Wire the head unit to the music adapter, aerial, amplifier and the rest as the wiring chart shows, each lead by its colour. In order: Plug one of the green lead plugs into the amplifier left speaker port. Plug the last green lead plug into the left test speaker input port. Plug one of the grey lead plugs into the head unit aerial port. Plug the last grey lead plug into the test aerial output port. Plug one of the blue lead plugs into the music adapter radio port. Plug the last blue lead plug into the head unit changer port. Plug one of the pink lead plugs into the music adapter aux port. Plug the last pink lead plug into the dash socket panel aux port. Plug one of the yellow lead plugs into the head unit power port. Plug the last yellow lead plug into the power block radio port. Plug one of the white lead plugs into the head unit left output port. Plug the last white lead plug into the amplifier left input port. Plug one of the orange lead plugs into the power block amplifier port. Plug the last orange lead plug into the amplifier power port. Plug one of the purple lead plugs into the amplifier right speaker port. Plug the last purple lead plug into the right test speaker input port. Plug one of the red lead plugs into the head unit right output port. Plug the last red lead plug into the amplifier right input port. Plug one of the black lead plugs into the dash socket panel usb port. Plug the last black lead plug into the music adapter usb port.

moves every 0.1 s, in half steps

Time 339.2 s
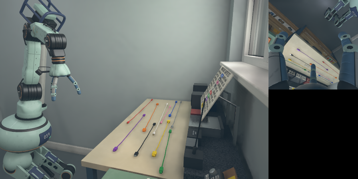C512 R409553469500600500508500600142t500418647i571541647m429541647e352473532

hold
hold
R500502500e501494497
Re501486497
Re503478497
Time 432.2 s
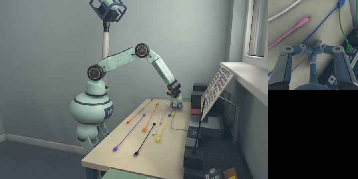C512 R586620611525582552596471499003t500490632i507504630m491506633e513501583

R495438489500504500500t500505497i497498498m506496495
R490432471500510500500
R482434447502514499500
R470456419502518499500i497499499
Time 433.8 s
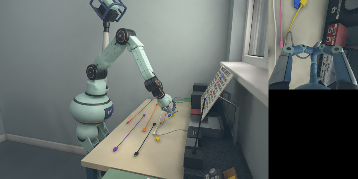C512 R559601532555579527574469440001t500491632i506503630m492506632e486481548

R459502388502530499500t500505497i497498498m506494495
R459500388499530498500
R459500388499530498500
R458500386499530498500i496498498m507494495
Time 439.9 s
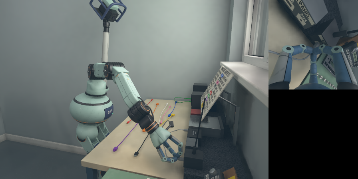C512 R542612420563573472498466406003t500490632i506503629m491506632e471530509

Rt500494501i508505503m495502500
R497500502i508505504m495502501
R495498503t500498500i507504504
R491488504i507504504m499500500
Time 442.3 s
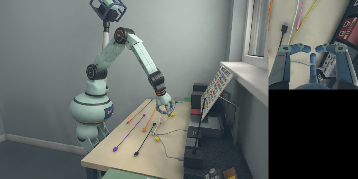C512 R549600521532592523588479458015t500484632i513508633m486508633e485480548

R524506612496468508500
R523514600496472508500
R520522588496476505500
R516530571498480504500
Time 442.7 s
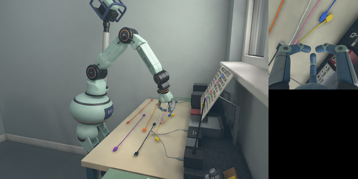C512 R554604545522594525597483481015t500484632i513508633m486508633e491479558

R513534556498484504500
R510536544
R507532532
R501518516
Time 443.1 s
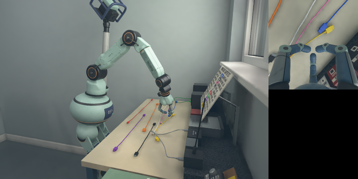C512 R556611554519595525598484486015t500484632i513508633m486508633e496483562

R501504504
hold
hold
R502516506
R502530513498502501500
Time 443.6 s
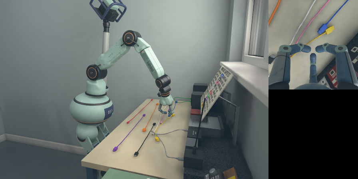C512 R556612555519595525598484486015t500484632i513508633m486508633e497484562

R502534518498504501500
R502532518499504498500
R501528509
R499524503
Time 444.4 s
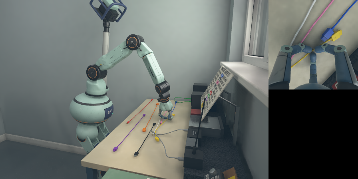C512 R556622558520595524597484484011t500487632i512506633m488507633e501489562

R502504499t500504500i495498500m505497500
Rt500504500i495498500m504497500
R500496500t500504500i495498500m504497500
R501492497t500505500i495497499m505497500
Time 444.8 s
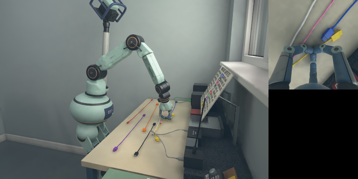C512 R556623558520595524597484484001t500492633i507504634m493504633e501489562

R504492488t500506500i494497499
R504494478t500507499i494496498m507496498
R505498471t500503498i496498497m504497497
R505500471t500507495i491495493m509494493
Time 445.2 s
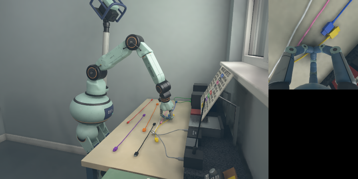C512 R557621554520595524597484484000t500493636i506504636m494504636e501490560

R506500470t500510492i488492489m512492489
R505498471t500511491i486492488m514491488
R505498471
R504500473t500511492
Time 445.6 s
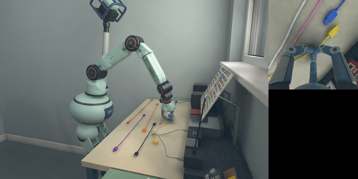C512 R558621547520595524597484484000t500493635i505503635m494504636e500491557

R503502483t500506494i492495492m509494491
Rt500498497i501500496m500500495
Rt500492498i507504498m494503497
Rt500491499i508504499m493504498
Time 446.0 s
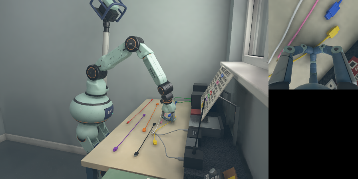C512 R559621545520595524597484484000t500492633i506504633m493504633e500492556

Rt500494500
hold
Ri501501500
R500498500
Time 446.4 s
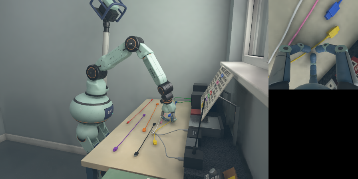C512 R559621545520595524597484484015t500484633i513508633m487508632e500492556

R500486500
R503474501502502499500
R509472503512506492500
R518474505522510483500
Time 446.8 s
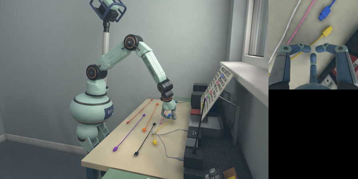C512 R560616546525593529596481479015t500484633i513508633m486508632e499490556

R523474506529512476500
R522478504528514474500
R513486501518510481500
hold
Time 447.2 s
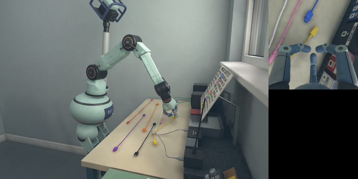C512 R564612547540582540590471468015t500484633i513508633m486508632e497490551

hold
hold
R502510513500494500500
R503518527500488500500
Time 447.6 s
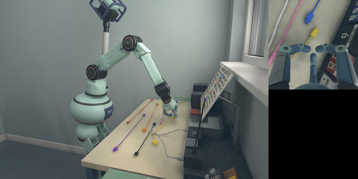C512 R564612548540582541591471470015t500484633i513508633m486508632e497491551

R507520532500486500500
R507520532500486500500
R504520531501486502500
R503520529501488502500
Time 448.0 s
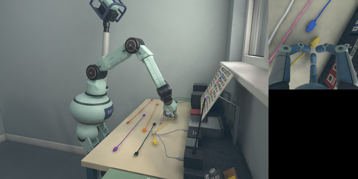C512 R565618556534582546594472481015t500484633i513508633m486508632e501495553

R503520519500492500500
R504520509
R503518505
R501514502t500505500i496497500m504497500
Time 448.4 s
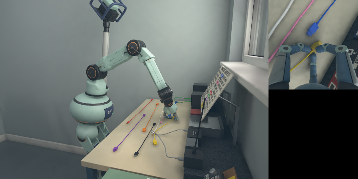C512 R566621558533582547594472483015t500485633i513508633m487508632e503498554

R500508500
Rt500505500i498499500m504497500
R502510499t500500499i500500499m502499500
Rt500503497i495497497m504498497
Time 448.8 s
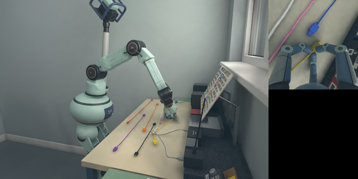C512 R566622558533582547594472483010t500488633i513508633m490506633e503499553

Rt500504497i493496496m505497496
Ri493496497
Rm504497497
hold
R503506501
R504494499
R507476500
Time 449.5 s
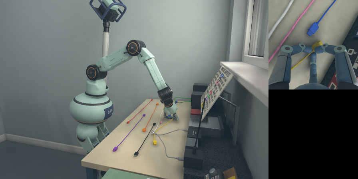C512 R566621558533582547594472483008t500488632i511506631m490506632e503498554

R514462507500498500500
R521462517500494500500t500503499m504497498
R528474532500490500500m503498498
R531486539500488500500t500503498i499499499m504497497
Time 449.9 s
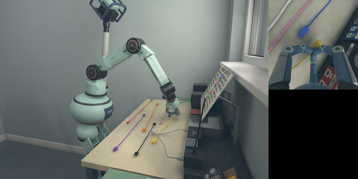C512 R571614562531582548595472487002t500490632i507504630m492506632e503495557

R530496545500488500500t500504498i497498499m505496496
R529498548502488499500
R526500550502488499500
R523502549500488500500t500504498m506496496
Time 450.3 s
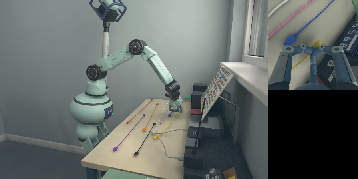C512 R576613571527582551596472495001t500490632i506503630m492506632e506497562

R522500551500490500500
R518500553
R517500551501498497500
R517500551
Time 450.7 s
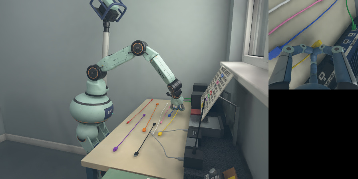C512 R580613582524582552596472500001t500491632i506503630m492506632e509498568

R518502553500500500500
R517502551
R517502551
R519504550
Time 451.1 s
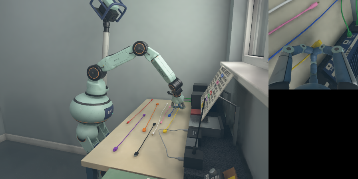C512 R584614595524582552596471501001t500491632i506503630m492506632e511499574

R517514547
R515522541
R513526530
R507522517
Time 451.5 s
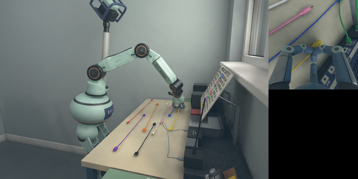C512 R587617603524582552596471501001t500491632i506503630m492506632e514503579

R503512508
hold
R500502500
hold
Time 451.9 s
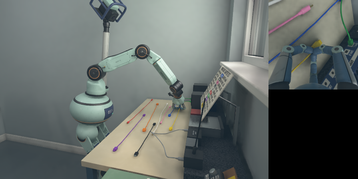C512 R588620605524582552596471501001t500491632i506503630m492506632e514505580

hold
hold
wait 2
R500502500
R500504500t500505497
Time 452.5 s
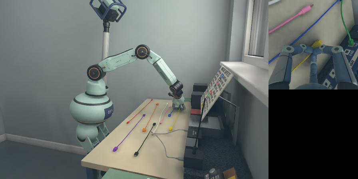C512 R588620605524582552596471501001t500491632i506503630m492506632e514505580

R500504500500498500500t500502498i500500499m503497497
Rt500497499i504502501m498499499
Rt500494500i507504502m495501500
Rt500494501i507504503m495502501
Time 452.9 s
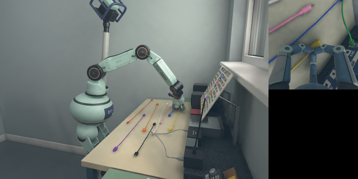C512 R588621605524582552596471501009t500486632i510506631m489506632e515505579

hold
R500496500
R499486498
R498474497
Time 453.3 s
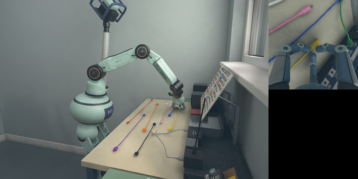C512 R588619605524582552596471501015t500484633i513508632m487507633e514504579

R498464497504504499500t500501500
R498456497509510499500
R498462497521522498500
R496472498533536500500
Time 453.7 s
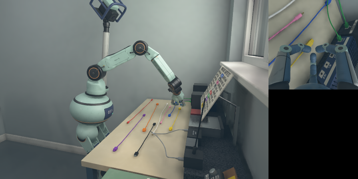C512 R588610604532575558595471486014t500485633i513508632m487508633e511498578

R495480496538542499500
R495480496537544497500
R491480497535546498500
R489480495531548499500
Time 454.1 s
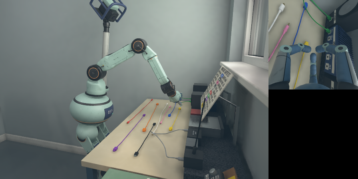C512 R587605604553559561583480448014t500485633i513508633m487508633e509495575

R489482495527550497500
R487484494522552497500
R487484494517550496500
R486488493512548497500
